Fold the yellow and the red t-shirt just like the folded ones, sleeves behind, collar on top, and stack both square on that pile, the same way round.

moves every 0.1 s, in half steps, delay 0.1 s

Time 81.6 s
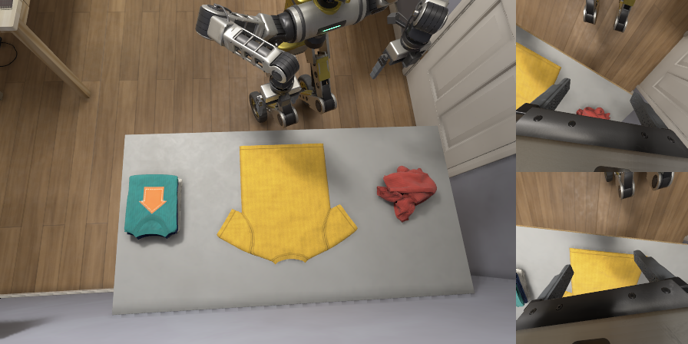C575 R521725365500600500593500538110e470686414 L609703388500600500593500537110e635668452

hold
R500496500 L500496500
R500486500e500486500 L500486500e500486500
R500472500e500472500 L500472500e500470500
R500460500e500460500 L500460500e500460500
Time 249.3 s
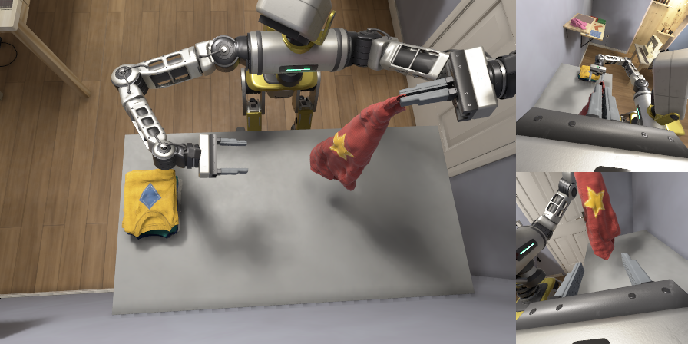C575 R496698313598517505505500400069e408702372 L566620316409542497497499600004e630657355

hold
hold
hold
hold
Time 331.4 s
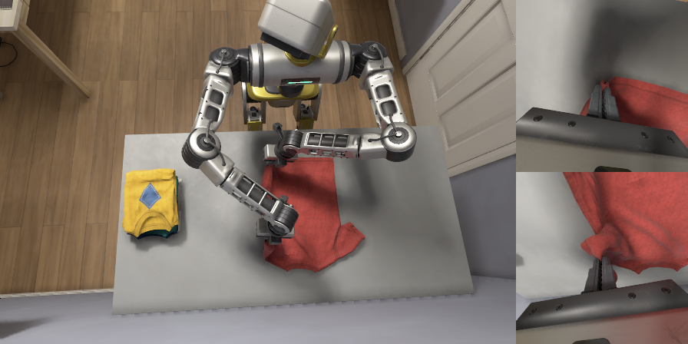C575 R516754261486597482599515499003e468681312 L518766329472596499596528504004e599684319

hold
hold
hold
hold
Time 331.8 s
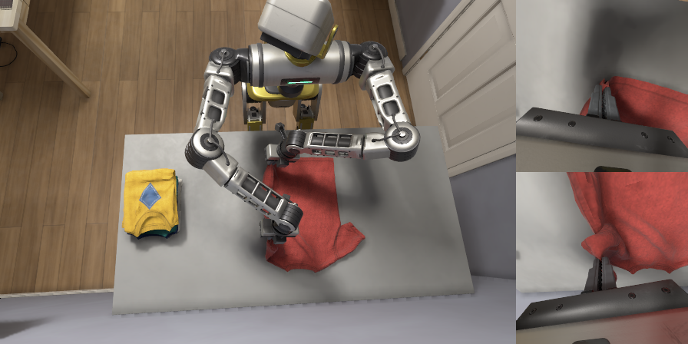C575 R517754261485597481599516502003e469681312 L518765329471596499596529504004e600684319

hold
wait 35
R506496500497494503500 L501498502500498506500
R514492501495488507500 L504494502499498508500
R520494502498486510500 L506496500499500511500
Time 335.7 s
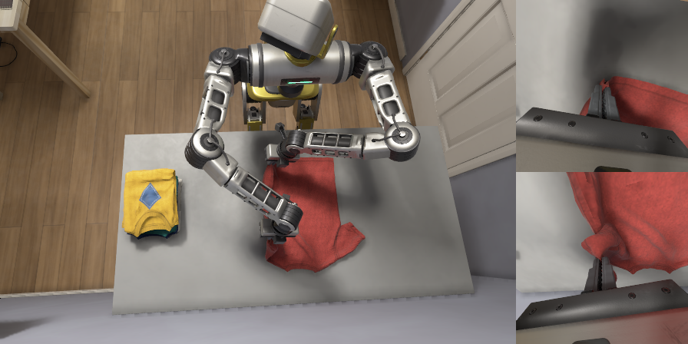C575 R518753261484597479598517504003e470680312 L519765329469595498595531505004e602684319

R520498499499486511500 L506498498499500511500
R520502499500488513500 L508502501500500513500
R520504502500488513500 L508500501500500513500
R520506502500486513500 L508502501500500513500
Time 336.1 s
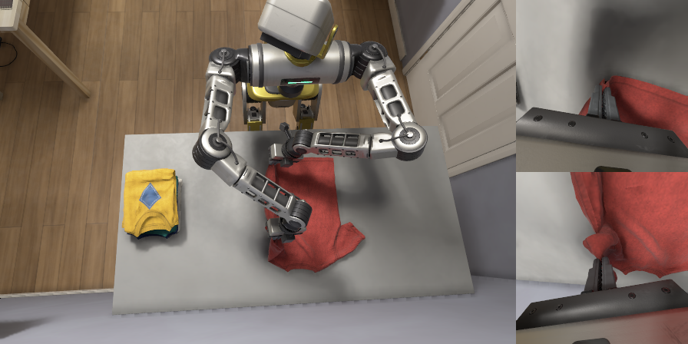C575 R522753261478595477596525513003e477681311 L520765329461592498592539505004e608687320

R518508500499486511500 L506502500499500511500
R521508500499486511500 L507502502499500511500
R521508500500486513500 L508502501499500514500
R521508500500488513500 L510504499499500514500
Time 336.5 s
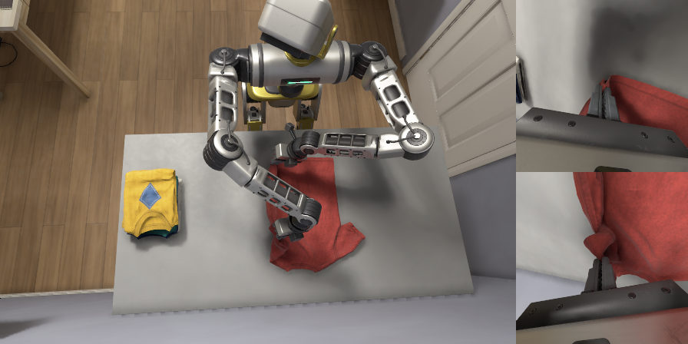C575 R526755261472593474591533523003e484682311 L522765330453588498588547504004e615690322

R521510500501488510500 L508504501500500513500e526510509
R521510500501486510500 L508504501499500511500
R518512500500486513500 L508502501499500511500
R518514500500488513500 L508504501500500513500
